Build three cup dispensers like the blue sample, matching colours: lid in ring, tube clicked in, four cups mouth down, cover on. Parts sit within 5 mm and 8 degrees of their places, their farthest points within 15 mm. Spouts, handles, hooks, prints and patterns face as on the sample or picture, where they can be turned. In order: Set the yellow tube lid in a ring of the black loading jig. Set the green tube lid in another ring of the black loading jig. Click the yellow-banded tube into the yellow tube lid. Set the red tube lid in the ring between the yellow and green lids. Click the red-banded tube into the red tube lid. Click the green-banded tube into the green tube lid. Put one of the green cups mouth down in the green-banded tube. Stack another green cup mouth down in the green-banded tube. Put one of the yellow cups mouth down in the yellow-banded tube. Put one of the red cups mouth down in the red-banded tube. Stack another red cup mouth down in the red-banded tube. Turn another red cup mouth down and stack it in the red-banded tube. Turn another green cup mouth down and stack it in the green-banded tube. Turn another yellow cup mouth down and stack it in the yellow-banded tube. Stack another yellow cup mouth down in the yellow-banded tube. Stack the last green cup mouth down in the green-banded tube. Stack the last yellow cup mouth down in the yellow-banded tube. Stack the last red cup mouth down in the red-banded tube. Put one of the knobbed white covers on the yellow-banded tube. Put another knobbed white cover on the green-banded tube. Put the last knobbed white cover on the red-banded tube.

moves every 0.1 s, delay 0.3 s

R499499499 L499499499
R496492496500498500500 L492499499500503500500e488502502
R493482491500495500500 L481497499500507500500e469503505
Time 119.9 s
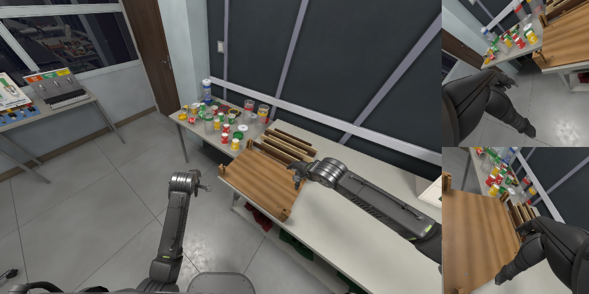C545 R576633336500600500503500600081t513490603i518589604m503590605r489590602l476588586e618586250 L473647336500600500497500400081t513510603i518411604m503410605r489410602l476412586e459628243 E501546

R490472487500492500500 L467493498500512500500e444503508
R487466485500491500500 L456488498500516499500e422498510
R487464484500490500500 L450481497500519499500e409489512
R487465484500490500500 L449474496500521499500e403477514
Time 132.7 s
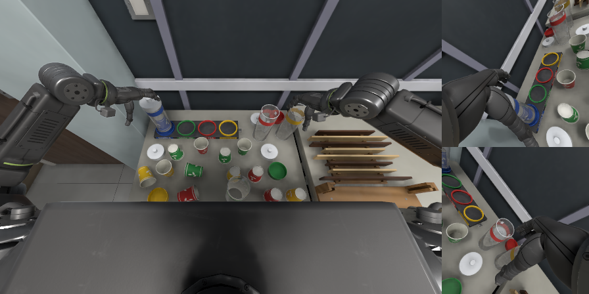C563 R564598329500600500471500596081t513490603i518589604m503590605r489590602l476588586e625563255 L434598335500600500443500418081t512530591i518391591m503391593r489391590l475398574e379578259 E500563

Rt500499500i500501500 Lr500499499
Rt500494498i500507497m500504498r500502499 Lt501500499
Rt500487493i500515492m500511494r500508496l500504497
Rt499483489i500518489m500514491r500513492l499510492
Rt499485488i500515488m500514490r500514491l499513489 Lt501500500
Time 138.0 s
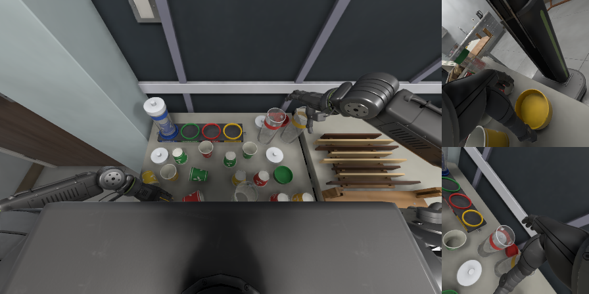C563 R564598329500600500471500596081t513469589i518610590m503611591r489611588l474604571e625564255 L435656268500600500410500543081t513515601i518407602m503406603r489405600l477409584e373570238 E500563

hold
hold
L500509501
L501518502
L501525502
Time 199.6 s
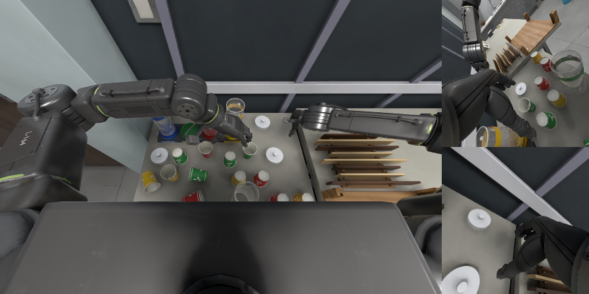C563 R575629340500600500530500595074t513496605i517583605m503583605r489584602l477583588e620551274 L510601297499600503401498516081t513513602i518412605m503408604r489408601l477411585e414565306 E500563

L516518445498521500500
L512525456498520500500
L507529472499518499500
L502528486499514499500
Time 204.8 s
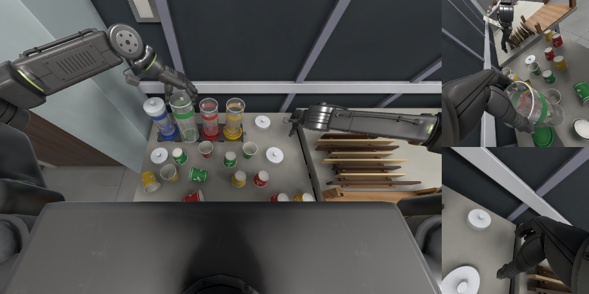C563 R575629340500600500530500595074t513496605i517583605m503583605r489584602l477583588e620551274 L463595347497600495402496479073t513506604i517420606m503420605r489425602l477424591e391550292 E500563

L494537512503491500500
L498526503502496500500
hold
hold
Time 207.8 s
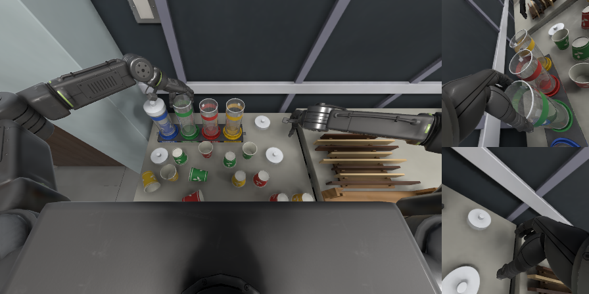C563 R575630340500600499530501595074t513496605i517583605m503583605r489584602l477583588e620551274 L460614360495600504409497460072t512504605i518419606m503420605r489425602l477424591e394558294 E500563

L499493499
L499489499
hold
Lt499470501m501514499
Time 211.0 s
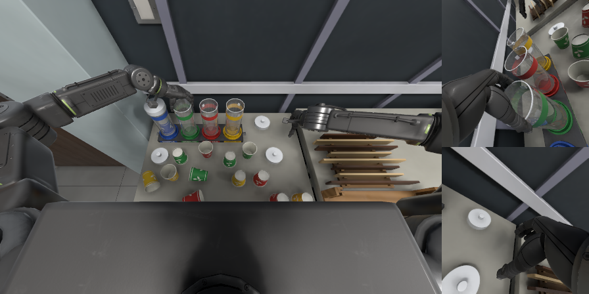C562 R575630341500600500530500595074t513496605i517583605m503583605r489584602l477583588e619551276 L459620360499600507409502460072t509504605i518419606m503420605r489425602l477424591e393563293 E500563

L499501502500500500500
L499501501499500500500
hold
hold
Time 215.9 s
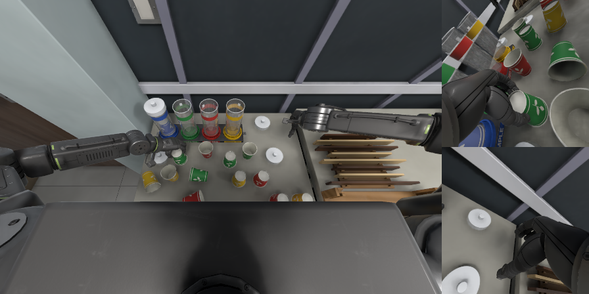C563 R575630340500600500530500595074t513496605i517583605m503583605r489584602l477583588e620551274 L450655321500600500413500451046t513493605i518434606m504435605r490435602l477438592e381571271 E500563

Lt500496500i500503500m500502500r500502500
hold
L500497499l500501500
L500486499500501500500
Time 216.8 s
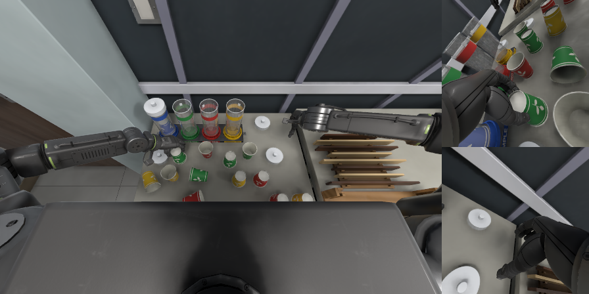C563 R575630340500600500530500595074t513496605i517583605m503583605r489584602l477583588e620551274 L449647321500600500412500453044t513490605i518435606m503434606r490439602l477438592e379567269 E500563

L502437504500507500500
L502437506500506500500
L503438510500506500500e500481506
L504440516500506500500
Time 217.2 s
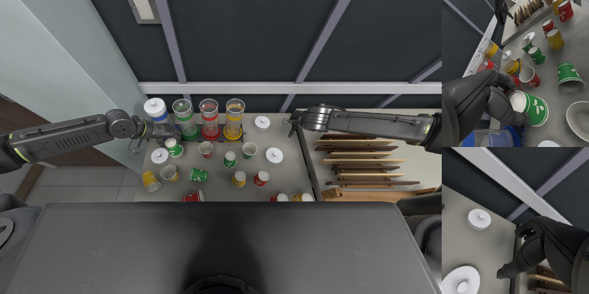C563 R575630340500600500530500595074t513496605i517583605m503583605r489584602l477583588e620551274 L450625322500600501408500460043t513490605i518435606m503434606r490440602l477439592e376559267 E500563

L507444524500506500500t500495499i500503499m500502499r500501500l500501500
L509448532499507499500
L510453539500508500500
L511457543500510500500
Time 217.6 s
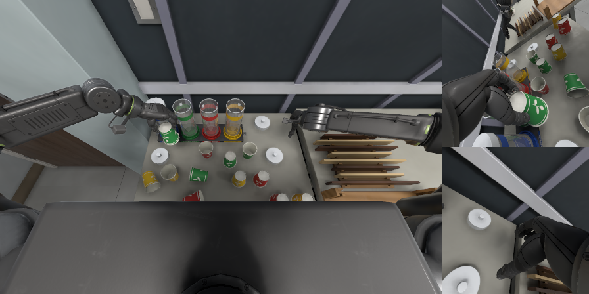C563 R575630341500600500530500595074t513496605i517583605m503583605r489584602l477583588e620551275 L451602329499600501405500468043t513490605i518436605m503434605r490440602l477439592e376553270 E500563

L512463547500513500500
L512471549500515500500e535493547
L511489547501517500500e538497545
L509507540501516500500
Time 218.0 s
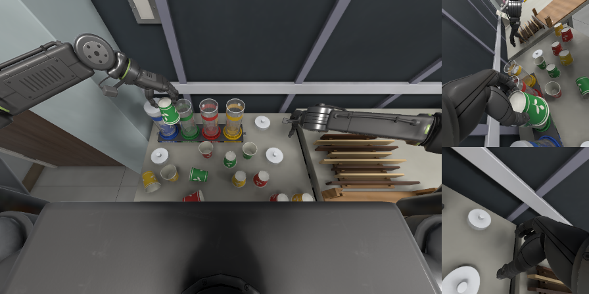C563 R575630340500600500530500595074t513496605i517583605m503583605r489584602l477583588e620551274 L455588345500600500402500481042t513490604i518436605m503434605r490440602l477439592e384550284 E500563

L506524526501512500500
L502530512501508500500
L500523502
L499512499
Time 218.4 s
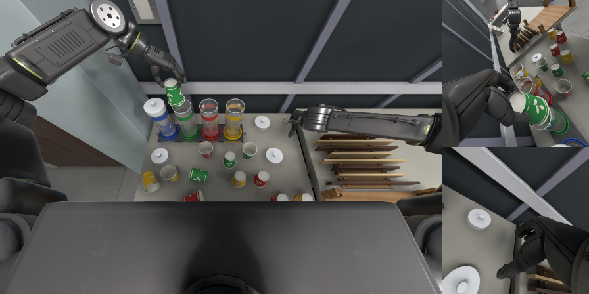C563 R575630340500600499530500595074t513496605i517583605m503583605r489584602l477583588e620551274 L458590358500600500400500498042t513490604i518436605m503435605r490440602l477439592e396551296 E500563

hold
hold
hold
L501508498502500500500
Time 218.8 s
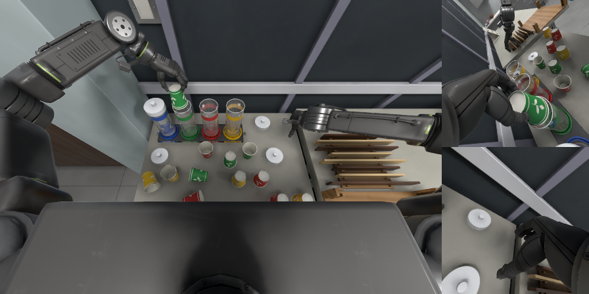C563 R575630340500600500530500595074t513496605i517583605m503583605r489584602l477583588e620551274 L459594358500600500400500501042t513490604i518436605m503435605r490440602l477439592e397554298 E500563

L501518497504500500500
L501530497
L500537498t500497500i500502500
L500540499t500499500i500501500m500501500e503515499
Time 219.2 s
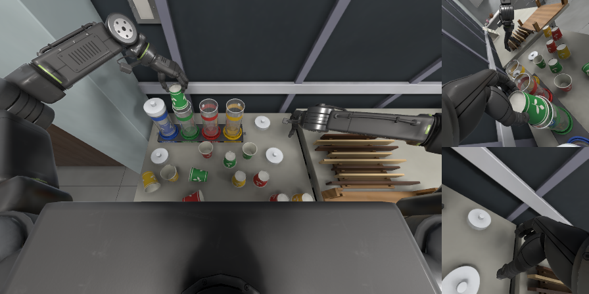C563 R575630340500600500530500595074t513496605i517583605m503583605r489584602l477583588e620551274 L459598358500600503400500501042t513490604i518436605m503435605r490440602l477439592e397555297 E500563

L499536499t500501500i500499500m500499500r500499500l500499500e504512501
L499524499t500501500i500498500m500498500r500498500l500498500
Lt500502500i500498500m500497500r500497500l500497500
Lt500503500i500497500m500497500r500497500l500497500
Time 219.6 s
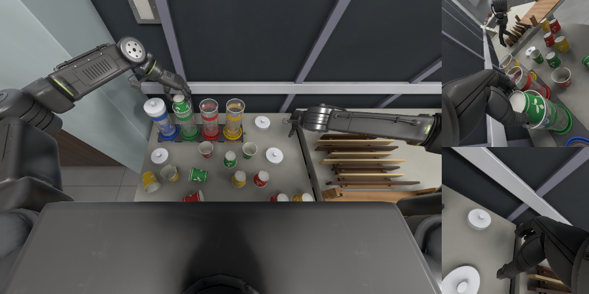C563 R575630340500600500530500595074t513496605i517583605m503583605r489584602l477583588e620551274 L459610358500600504400500501043t513490604i518436605m503434605r490440602l477439592e397560296 E500563

Lt500506500i500493500m500494500r500493500l500493500
Lt500506500i500491500m500492500r500486500l500488500
Ll501489499
Li500496500
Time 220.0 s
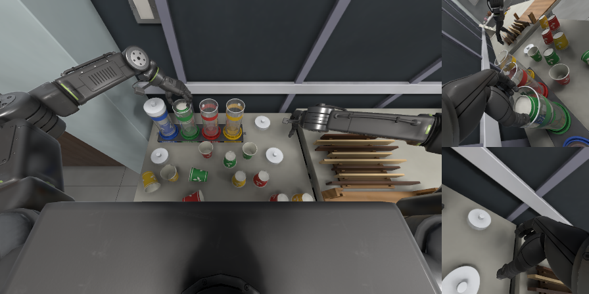C563 R575630340500600500530500595074t513496605i517583605m503583605r489584602l477583588e620551274 L459613358500600504400500501053t513495604i518430605m503429605r490434602l477433592e397561296 E500563

Ll500497499
L501498498
L504490492500497499500
L510483484500495499500t500501500i500498500m500499500r500499500l500497499
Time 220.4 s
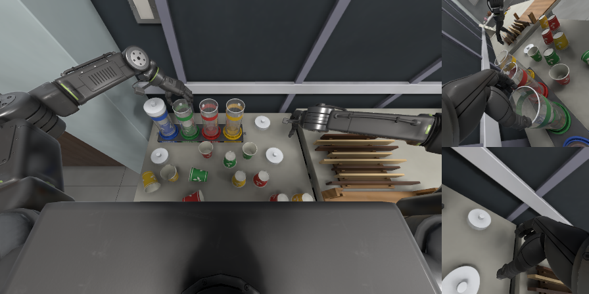C563 R575630340500600500530500595074t513496605i517583605m503583605r489584602l477583588e620551274 L459613358500600504400500501061t513498604i518424605m503424605r490424602l477425592e397561296 E500563

L520483471500493499500
L531489459499493499500
L539495453499492499500
L543497453499492499500
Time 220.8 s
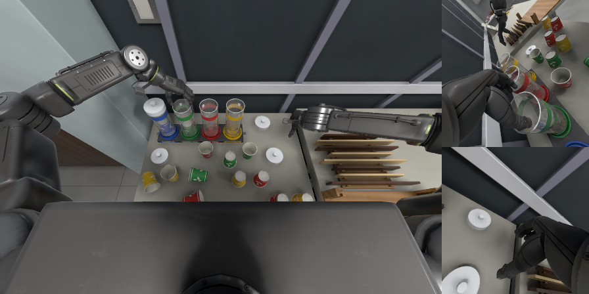C563 R575630340500600499530500595074t513496605i517583605m503583605r489584602l477583588e620551274 L462609354501600504400501496063t513499604i518423605m503423605r490423602l477422590e394559294 E500563

L547500455499492499500e503497504
L549503458499492499500e511499511
L550510461498492499500e518504516
L550518464498492499500
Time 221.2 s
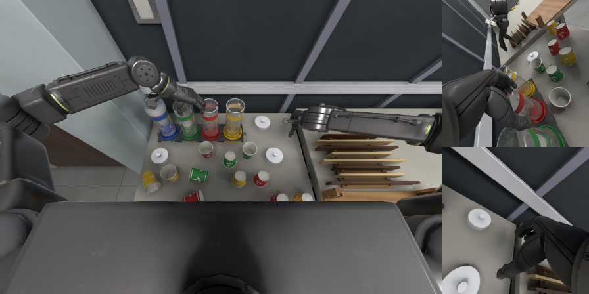C563 R575630340500600500530500595074t513496605i517583605m503583605r489584602l477583588e620551274 L479608336501600503401501485063t513499604i518423605m503423605r490423602l477421590e393558293 E500563

L548528468498493499500
L545536472499494500500
L541542477499495500500
L537546480500495500500
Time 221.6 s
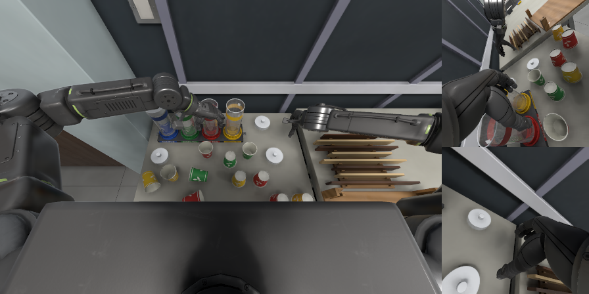C563 R575630340500600500530500595074t513496605i517583605m503583605r489584602l477583588e620551274 L494614325501600502403501477063t513499604i518423605m503423605r490423602l477421590e400561299 E500563

L529550484500494500500
L521552489500493500500
L511548494500493500500
L504541497500494500500
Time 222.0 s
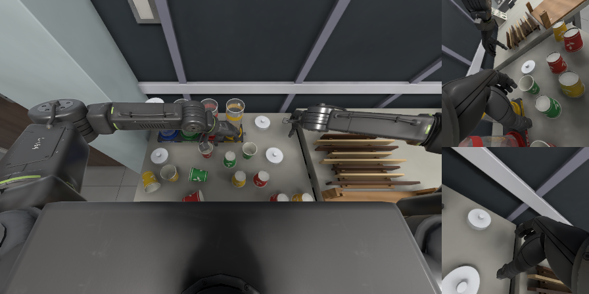C563 R575630340500600500530500595074t513496605i517583605m503583605r489584602l477583588e619551274 L507629318500600501404500471063t513499604i518423605m503423605r490423602l477421590e412574302 E500563

L500527499500496500500
L499513499
hold
hold
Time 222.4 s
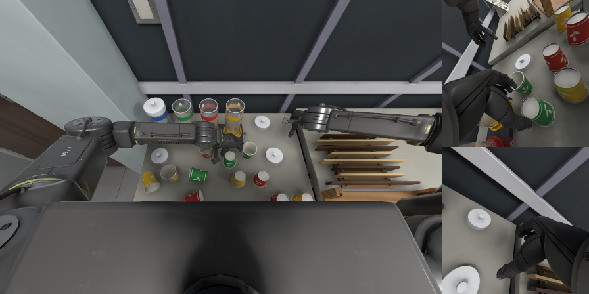C563 R575630340500600500530500595074t513496605i517583605m503583605r489584602l477583588e620551274 L511644317500600500407500464063t513499604i518423605m503423605r490423602l477421590e416584299 E500563

hold
hold
hold
L498499499
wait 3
L499509499
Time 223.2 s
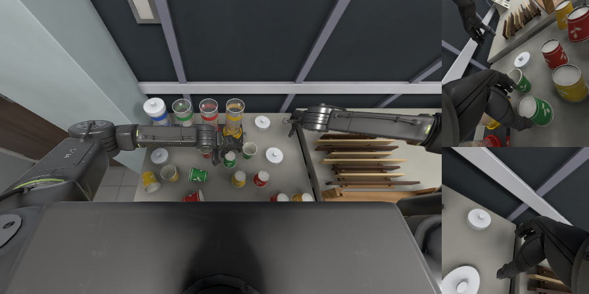C563 R575630340500600500530500595074t513496605i517583605m503583605r489584602l477583588e619551274 L510645317500600500407500463063t513499604i518423605m503423605r490423602l477421590e416585299 E500563

L499519499
L499525499e506509497
L499524499t500495500i500504500m500503500r500503500l500502501e506508497
L499517498t500493500i500506500m500505500r500505500l500505501
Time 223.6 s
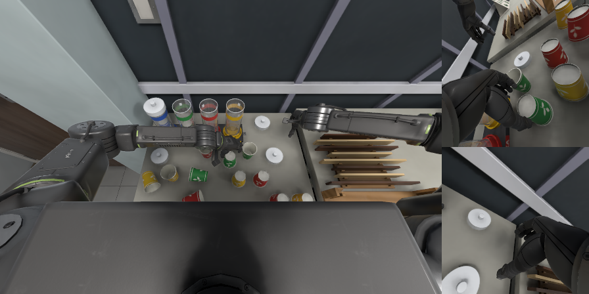C563 R575630340500600500530500595074t513496605i517583605m503583605r489584602l477583588e620551274 L510648317500600500407500463063t513499604i518423605m503423605r490423602l477421590e417586298 E500563

L499509498m500505500
L500503499t500494500i500506500m500505500r500505500l500505501
Lt500495500i500506500m500505500r500505500l500506500
Lt500495500i500505500m500505500r500505500l500506500
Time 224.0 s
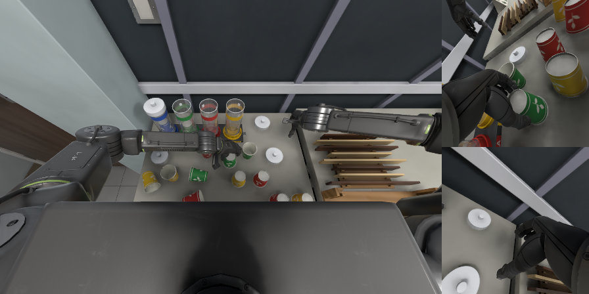C563 R575630340500600500530500595074t513496605i517583605m503583605r489584602l477583588e619551274 L510655316500600500407500463053t513493604i518428605m503427605r490427602l477426591e418588297 E500563

Lt500496500i500505500m500505500r500505500
L499499499t500499500i500501500m500499500r500506500l500504500
Lt500496500i499501500m500499500
Lm500499500
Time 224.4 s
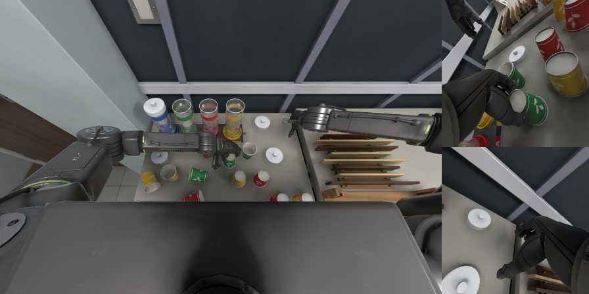C563 R575630340500600500530500595074t513496605i517583605m503583605r489584602l477583588e619551274 L510655317500600500407500463045t513490604i518433605m503432605r490433602l477433592e418589297 E500563

Li500502500m500502500
Li500503500l500501500
Lr500501500
Lt500496500
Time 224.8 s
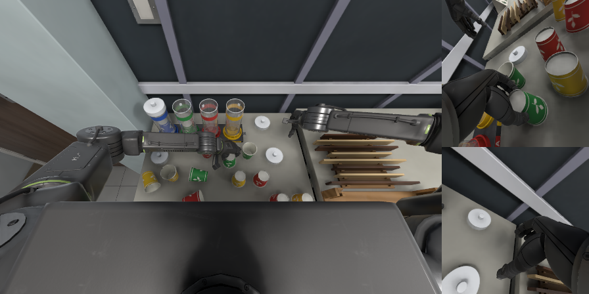C563 R575630340500600500530500595074t513496605i517583605m503583605r489584602l477583588e619551274 L510655317500600500407500463044t513489604i518433605m503432605r490438602l477436592e418589297 E500563

L499497499
L498486499500501500500
L497471499500503500500
L491456498500504500500
L484447496500505500500
L477444496500505500500
L471444497500505500500e469460501
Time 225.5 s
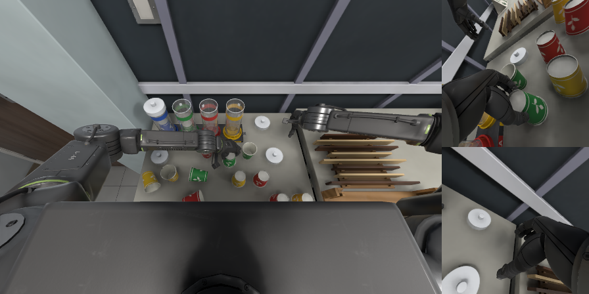C563 R575630340500600500530500595074t513496605i517583605m503583605r489584602l477583588e619551274 L509647317500600500406500466044t513489604i518433605m503432605r490438602l477436592e416584299 E500563

L468445500500505500500e468456498
L466445504500505500500
L465447509500505500500
L464449514499505500500
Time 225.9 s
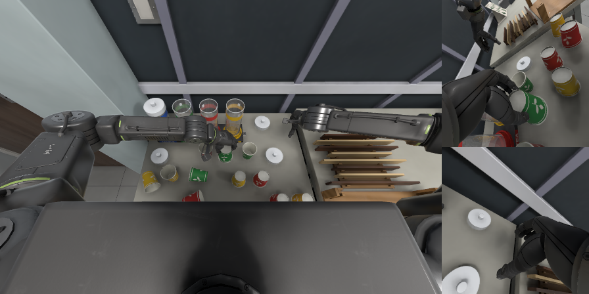C563 R575630340500600500530500595074t513496605i517583605m503583605r489584602l477583588e620551274 L502630316500600501405500470044t513489605i518433605m503432605r490438602l477436592e405571299 E500563

L463453520499506500500
L463456526499506500500
L463460532500506500500
L463464537500505500500
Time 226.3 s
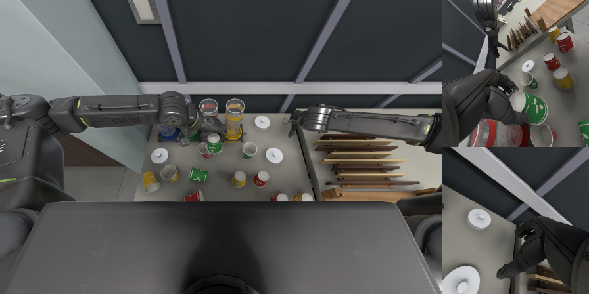C563 R575630340500600500530500595074t513496605i517583605m503583605r489584602l477583588e620551274 L490612320500600501403500476044t513489605i518433605m503432605r490438602l477436592e395558295 E500563

L464468541500505500500
L464471543500505500500
L465473545500505500500
L466476546500505501500
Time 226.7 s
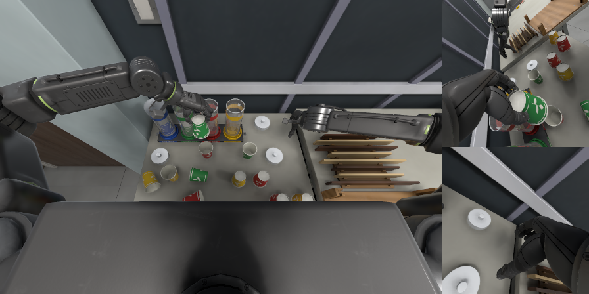C563 R575630340500600500530500595074t513496605i517583605m503583605r489584602l477583588e620551274 L476597333500600500401500484043t513489605i518433605m503432605r490438602l477436592e390552291 E500563

L467485546500505501500
L470497543500505501500e517499517
L478512531500505501500t500496500i500503500r500501500l500501500e515504514
L488523517501504501500e509508507
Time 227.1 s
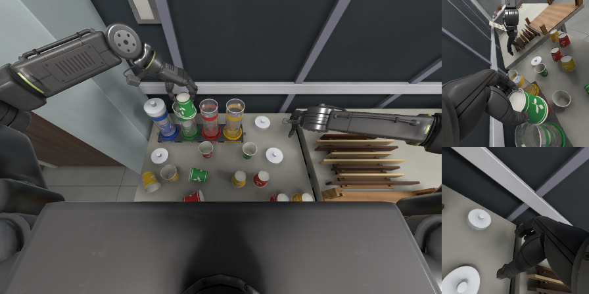C563 R575630340500600500530500595074t513496605i517583605m503583605r489584602l477583588e620551274 L465589348500600500401500489043t513488605i518433605m503432605r490438602l477436592e393550294 E500563

L495521505
hold
hold
L500500499500500500500
